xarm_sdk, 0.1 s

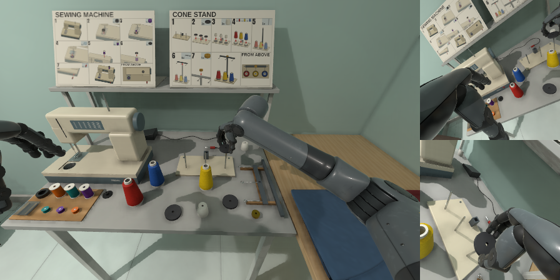R 672 -102 135, 0 -1 -100, 91 42 -1, 45, tips 17 16 123, 26 78 124, 6 77 124, -14 43 57. L 360 299 319, 6 -4 -100, -100 -7 -5, 96, tips 17 13 122, 29 -106 123, 6 -107 125, -18 -107 121. Base. Head -3 34. Camera 138 -5 528, 83 -4 -56, -5 -100 0
right.set_servo_cartesian([672.0, -101.7, 134.8, -179.6, 0.2, 115.0])
right.set_gripper_position(398)
right.move_thumb(17.0, 15.8, 123.3)
right.move_index(26.4, 77.7, 124.3)
right.move_middle(5.6, 76.9, 124.4)
right.move_ring(-13.6, 42.8, 56.6)
left.set_servo_cartesian([359.5, 298.8, 319.1, -177.0, -2.7, -85.9])
left.set_gripper_position(850)
left.move_thumb(16.8, 12.7, 122.0)
left.move_index(29.1, -106.0, 123.5)
left.move_middle(5.6, -106.9, 124.6)
left.move_ring(-18.0, -107.0, 121.0)
base.move(0.0, 0.0, 0.0)
head.move(-3.1, 34.0)

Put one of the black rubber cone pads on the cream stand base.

right.set_servo_cartesian([671.6, -102.9, 126.1, -179.7, 0.1, 115.1])
right.set_gripper_position(270)
right.move_thumb(18.6, 30.8, 120.7)
right.move_index(25.7, 70.8, 123.4)
right.move_middle(5.6, 70.6, 123.1)
right.move_ring(-13.4, 42.4, 56.6)
left.set_servo_cartesian([359.7, 299.1, 318.9, -177.0, -2.7, -85.9])
base.move(0.1, 0.0, 0.0)
